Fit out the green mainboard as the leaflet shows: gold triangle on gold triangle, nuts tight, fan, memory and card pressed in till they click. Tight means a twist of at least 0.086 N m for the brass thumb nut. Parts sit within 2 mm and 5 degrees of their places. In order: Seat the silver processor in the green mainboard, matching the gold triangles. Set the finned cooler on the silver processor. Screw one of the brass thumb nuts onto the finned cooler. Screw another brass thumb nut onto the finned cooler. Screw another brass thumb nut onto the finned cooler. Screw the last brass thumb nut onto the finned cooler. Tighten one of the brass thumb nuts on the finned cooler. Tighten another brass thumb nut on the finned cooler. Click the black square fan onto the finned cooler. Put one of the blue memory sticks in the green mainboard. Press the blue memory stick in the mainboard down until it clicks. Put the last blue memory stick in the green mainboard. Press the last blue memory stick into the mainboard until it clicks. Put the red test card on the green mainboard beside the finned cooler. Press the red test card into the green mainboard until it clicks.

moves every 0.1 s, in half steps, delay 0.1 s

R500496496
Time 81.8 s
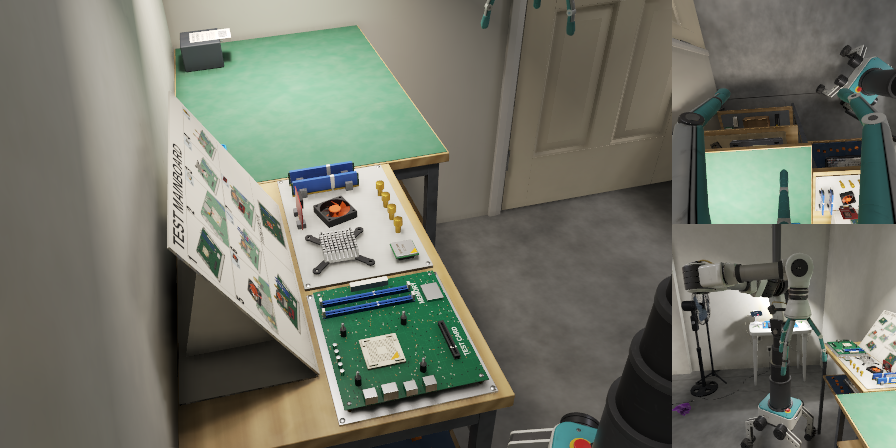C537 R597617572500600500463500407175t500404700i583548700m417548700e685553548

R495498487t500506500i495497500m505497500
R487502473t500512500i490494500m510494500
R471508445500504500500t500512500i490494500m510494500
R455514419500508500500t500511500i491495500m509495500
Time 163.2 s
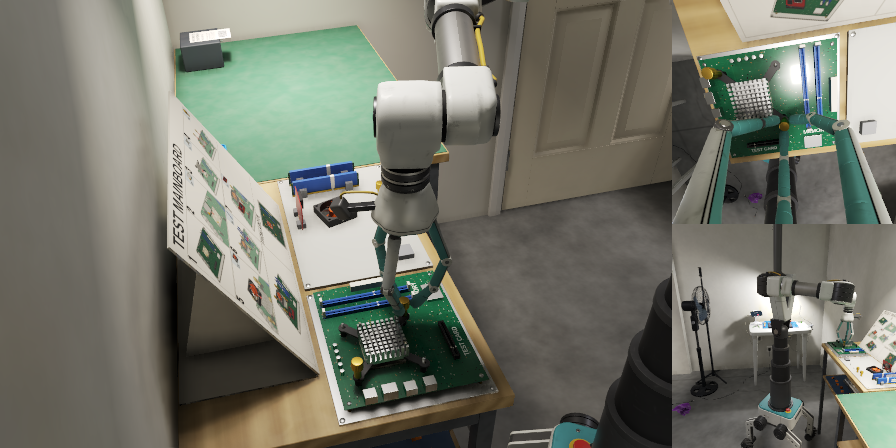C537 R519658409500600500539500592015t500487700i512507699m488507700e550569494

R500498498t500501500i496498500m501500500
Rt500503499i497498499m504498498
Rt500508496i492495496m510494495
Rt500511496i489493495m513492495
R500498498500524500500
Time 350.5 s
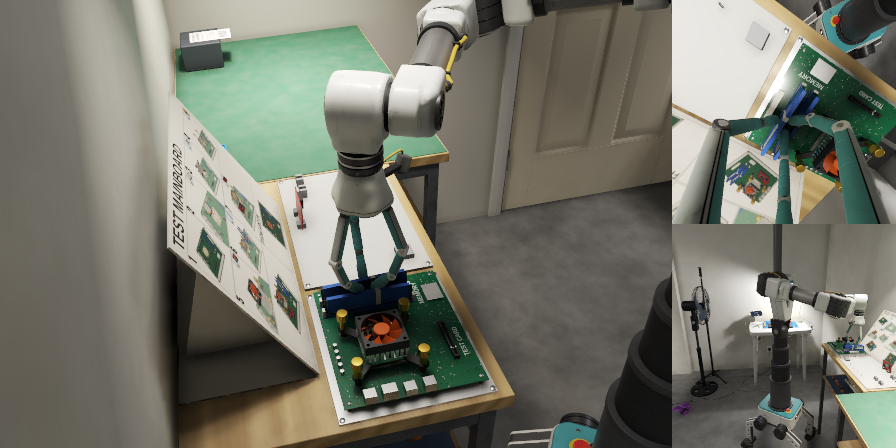C537 R506660422500600500523500403017t500485699i513508699m488507699e554583500

R500476498
R500466500
R500468504
R500478504t500499500i501500500
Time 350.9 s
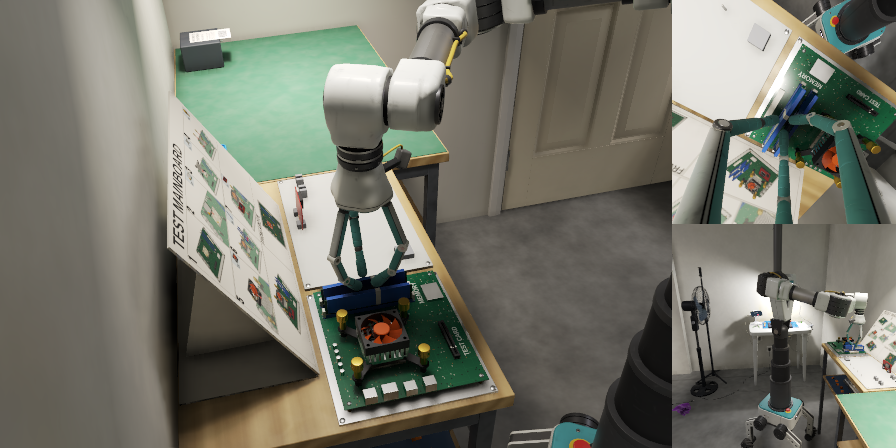C537 R506657422500600500523500403017t500485699i513508699m487507699e554581501

hold
hold
R500498498
Rt500505500i496498500m504498500
R500498498
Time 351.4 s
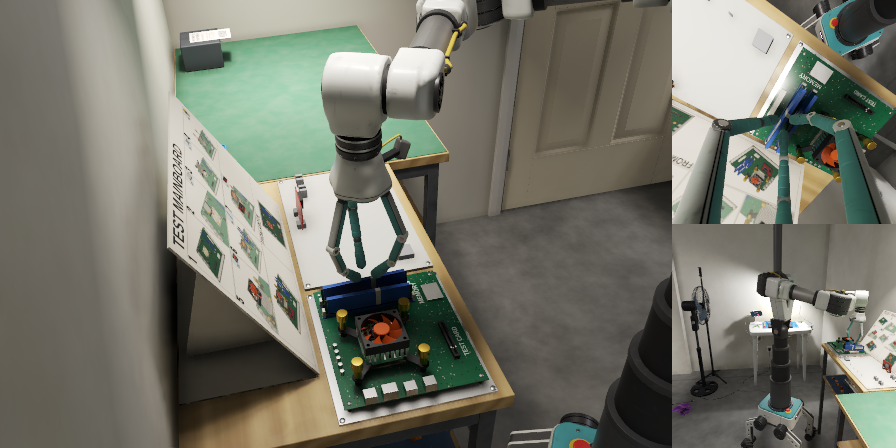C537 R506655423500600500523500403018t500484700i514508699m487507699e554580501

Rt500505500i496498500m504498500
Rt500505500i496498500m504498500
Rt500505500i496498500m504498500
Rt500505500i496498500m504497500
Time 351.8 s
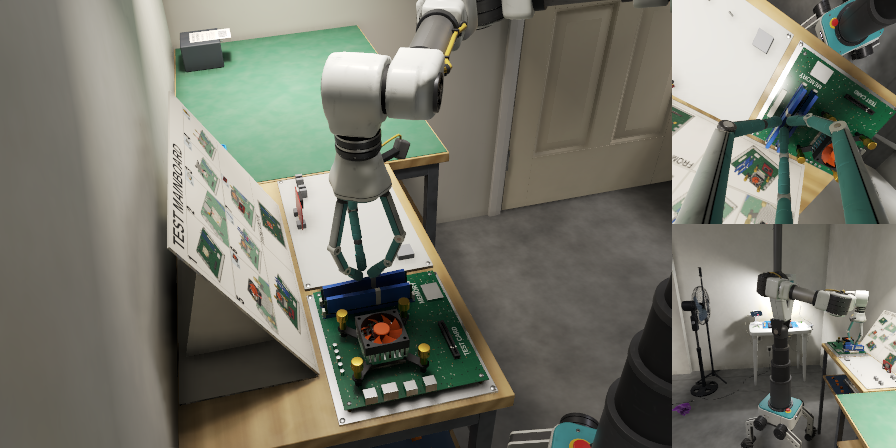C537 R505655423500600500523500403005t500492700i508505699m493504700e554580501

Rt500505500i496497500m504497500
Ri496497500m504498500
R502504498t500503499i497498499m504498499
R502512498t500507497i493496497m508495496
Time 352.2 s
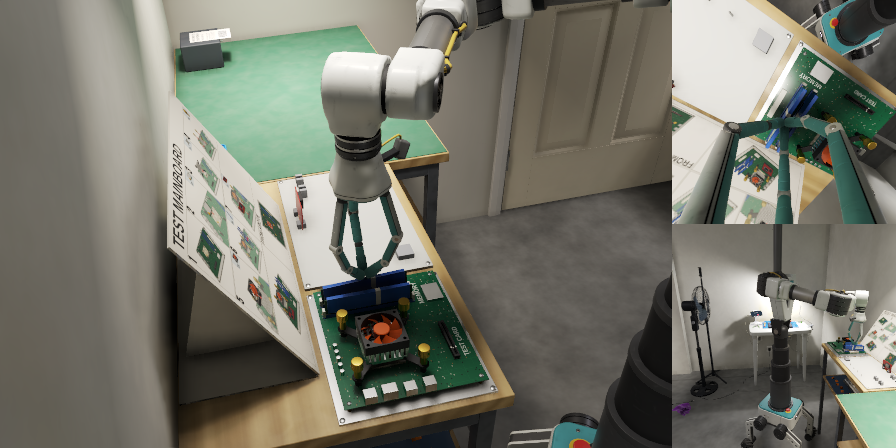C537 R505655423500600500523500403000t500495700i506504700m495504701e554580501

R502520498
R500524498t500506498m507495497
R500526498t500506498i494496498
R500534498
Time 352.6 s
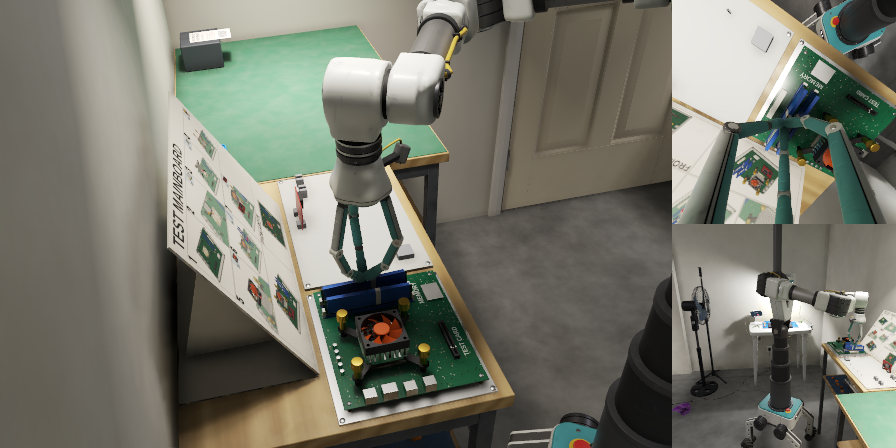C537 R505657423500600500523500403000t500495700i505503699m496502699e554581501

R502536498
R500534498t500506498m506497498
R502534498t500514495i485493495m514492495
Rt500522491i476488490m523487490
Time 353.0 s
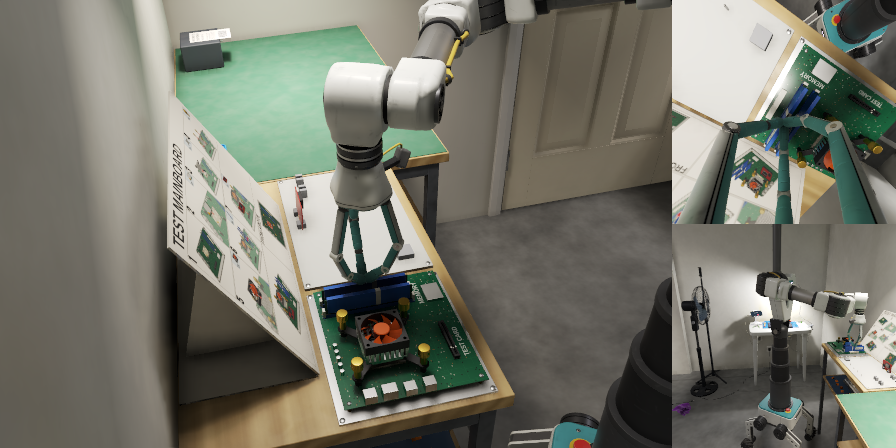C537 R505658423499600500523500403000t500494700i505501698m497502698e554582501

R502532500t500524489i474487488m525486488
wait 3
R504512500
R504494502t500523490i475489489
R496474516t500515494i483493494m515491494
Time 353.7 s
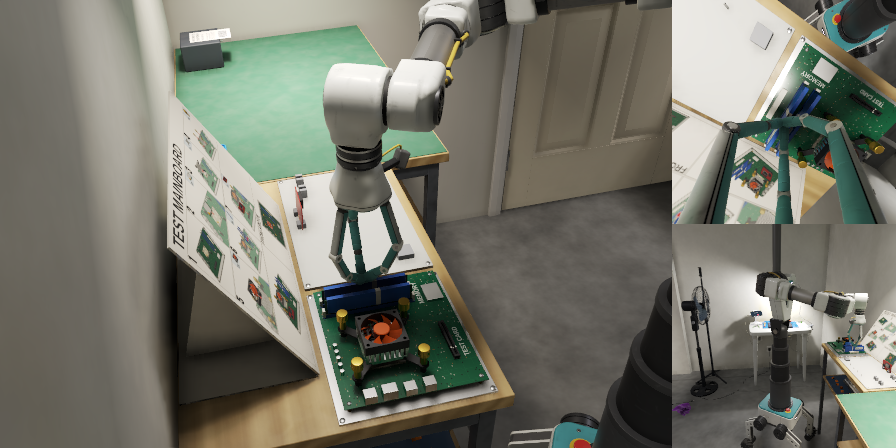C537 R505658423500600500523500403000t500495700i505500697m498501697e554582500

R489458533500496500500t500499498i499502499m499500499
R474454562500480500500t500488499i509507501m488506501e512464539
R464464587500456500500t500488500i510508502m488507502e518464548
R454482602500424500500i509506502m490506502e521470550
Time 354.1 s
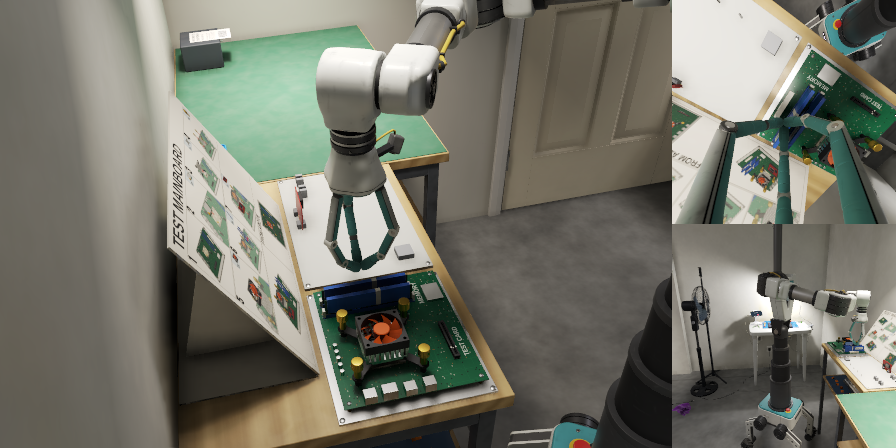C537 R502653430500600500529500404010t500487698i510505698m491505698e556578506

R452492608500398500500e524478548
R450496608500382500500e522482542
R450496606502376500500e522486538
R450498606502374502500e519484534
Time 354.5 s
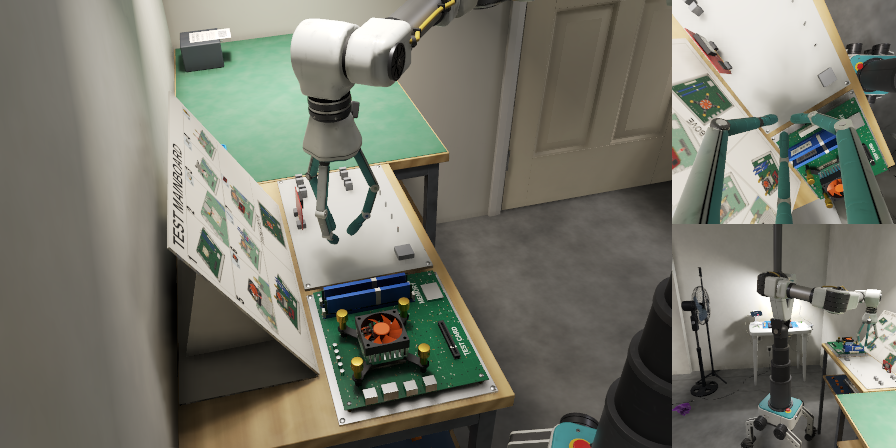C537 R495652446501600500570499429023t500482699i516509700m484509700e559575512

R450498606502376502500
R449498610500384500500
R450500608500400500500
R455502596500432500500
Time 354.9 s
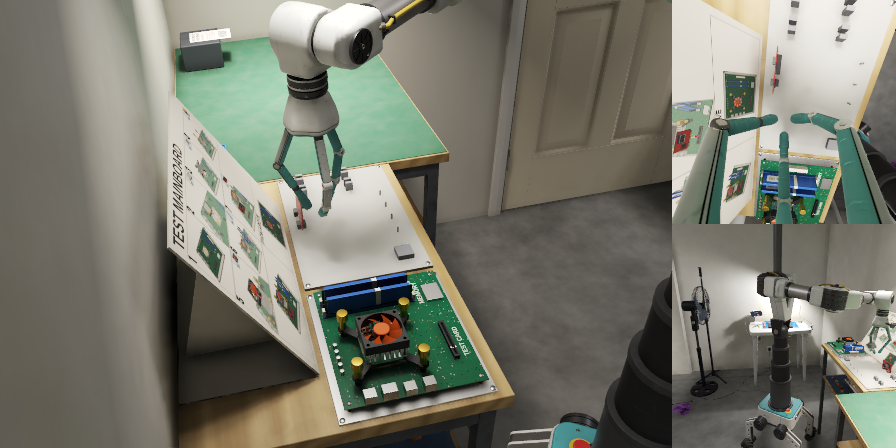C537 R486652467500600500600500499024t500482699i516509700m484509700e562572518

R465504577500462502500
R477508550
R487510529
R495512512
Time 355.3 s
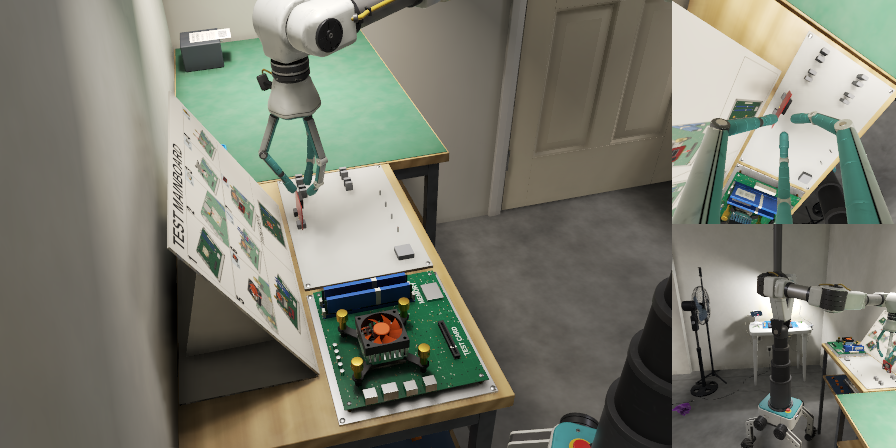C537 R480653479500600499598500522024t500482699i516509700m484509700e563572519

R500510504
R502508498502500500500
hold
hold
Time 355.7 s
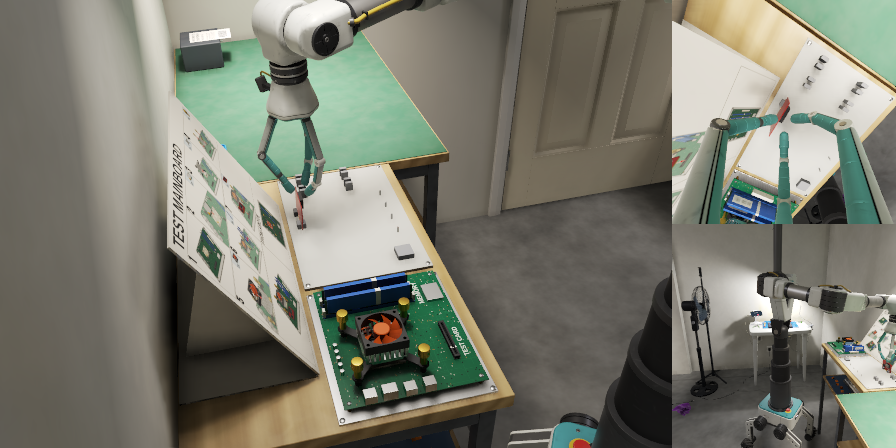C537 R479655481500600500598500522024t500482699i516509700m484509700e563574519

R500500496
hold
hold
hold
R502512498
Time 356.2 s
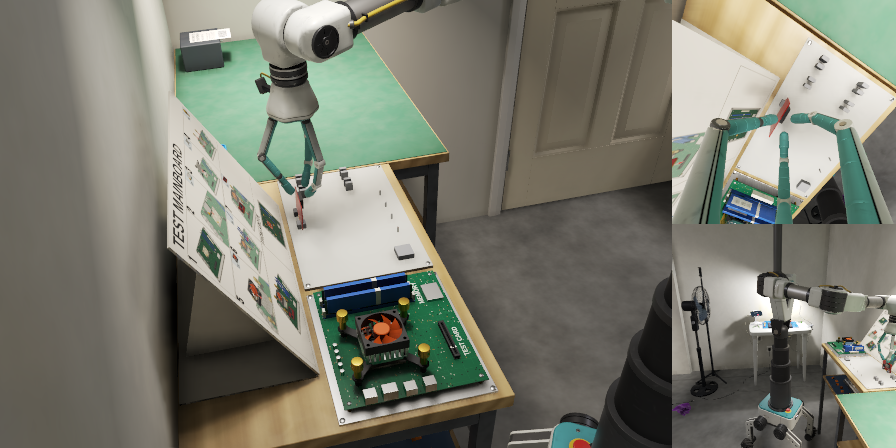C537 R479655481500600500598500522024t500482699i516509700m484509700e563574519

R502524498
R502532498
R500526498e500512496
R502516498e500504498
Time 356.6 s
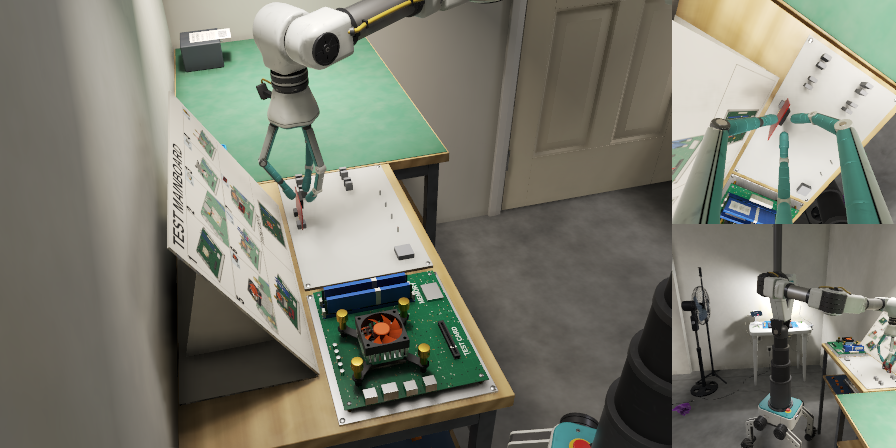C537 R479659481500600500598500522024t500482699i516509700m484509700e563576518

R502510498
hold
hold
hold
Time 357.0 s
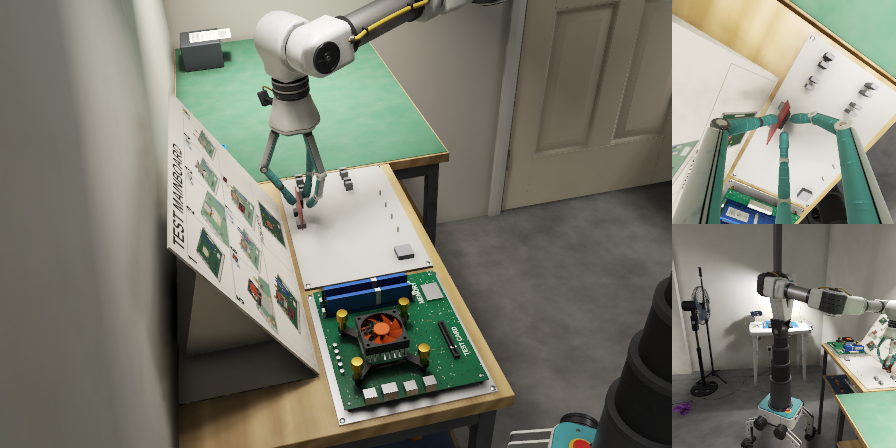C537 R479661481500600500598500522024t500482699i516509700m484509700e563576518

hold
Rt500505500i496498500m504497500
hold
Rt500505500i496498500m505497500
Rt500499500i496497500m505498500
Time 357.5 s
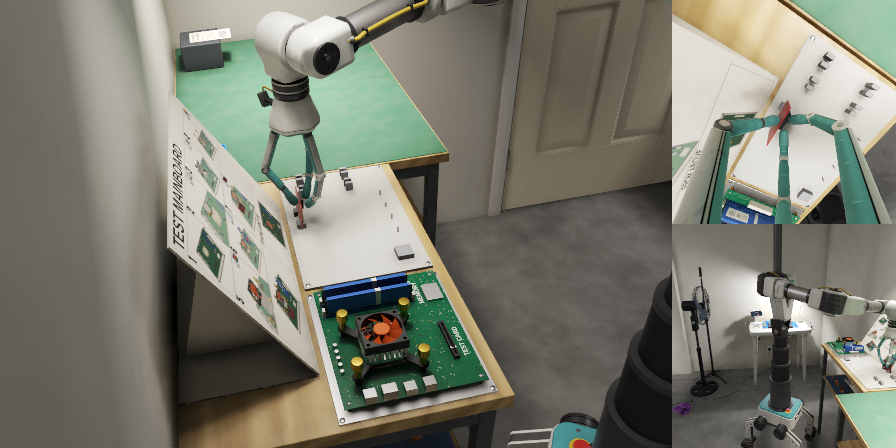C537 R479661481500600500598500522015t500486700i512507700m488507700e563576518

Rt500499500i496497500m505498500
Ri496497500m505497500
Ri495497500m505497500
Ri495497500m505497500
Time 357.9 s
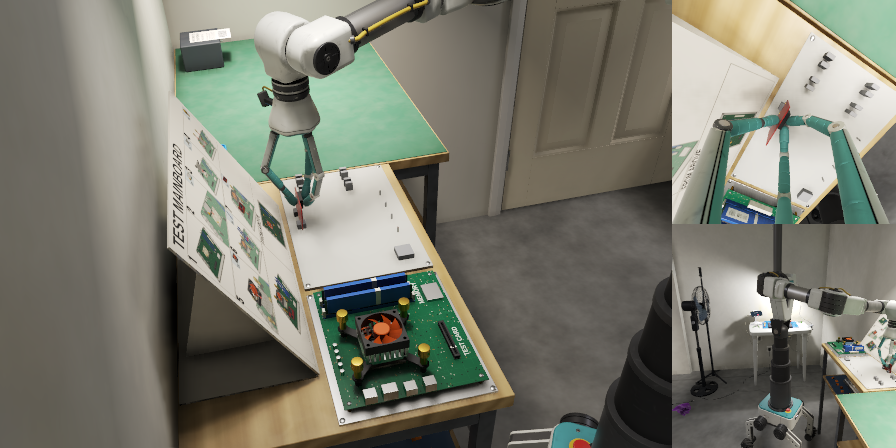C537 R479661481500600500598500522008t500484700i508504700m494504700e563576518

Ri495497500m500499500
Rt500505498i495497497m505497497
Rt500511496i490494494m511493494
Rt500516494i485490491m518489491
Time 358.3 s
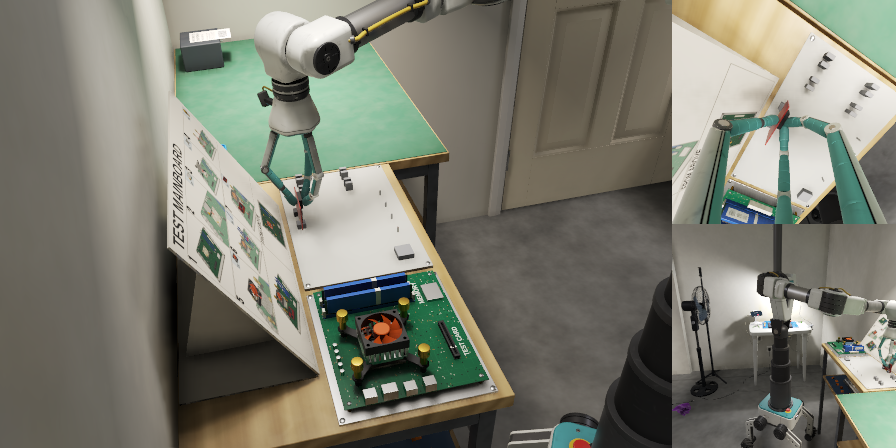C537 R479661481500600500598500522005t500486699i505503699m495503699e563576518

R502488496i484490492
R502470496t500514496
R505448492t500513496
R509430485
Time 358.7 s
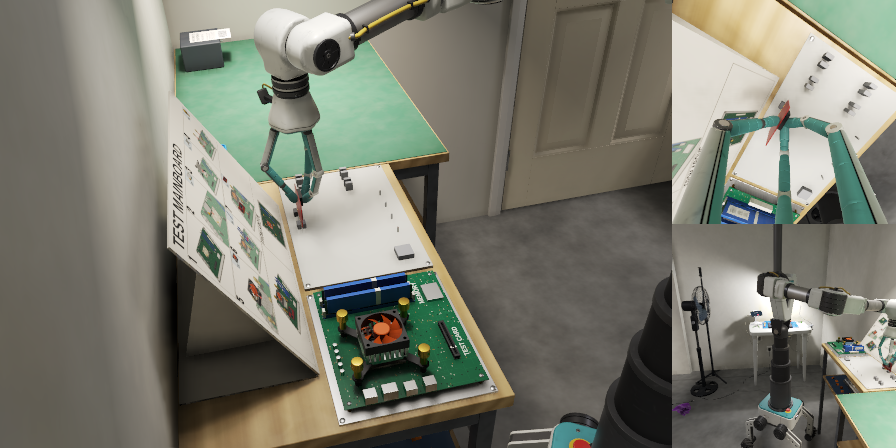C537 R479659481500600500598500522003t500486699i504503699m496503699e563576518

R523426468
R539432447
R555448425e503474508
R569466404e502484504
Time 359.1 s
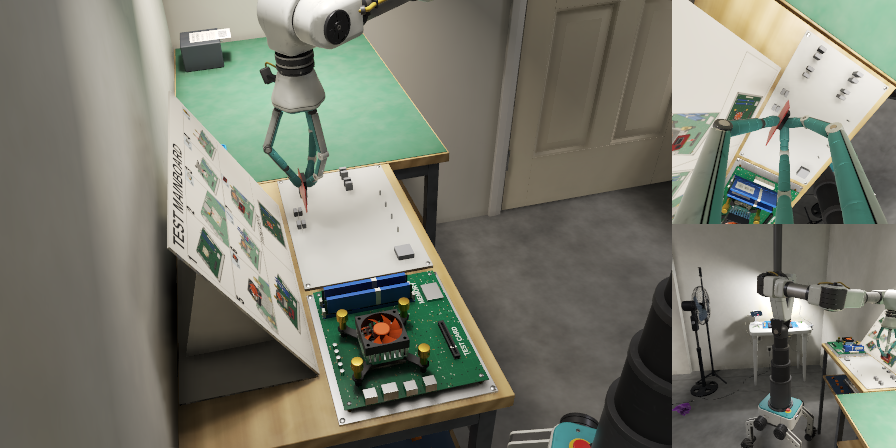C537 R484647474499600500598501522003t500486699i505503699m496503699e564570521

R579484391e500492500
R583492385
R583496385
R585498384m515488493
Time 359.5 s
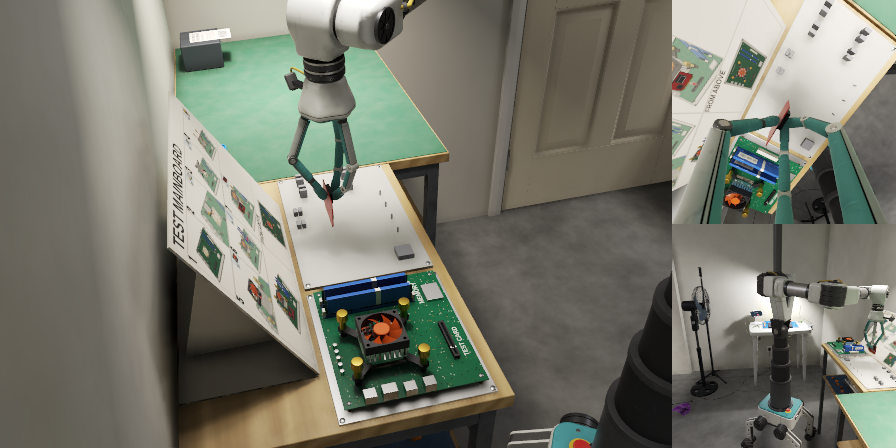C537 R496645458499600500598501522003t500486699i505503699m496503699e563568520

R583498383
R583498383
R583498383e476502462
R585498386
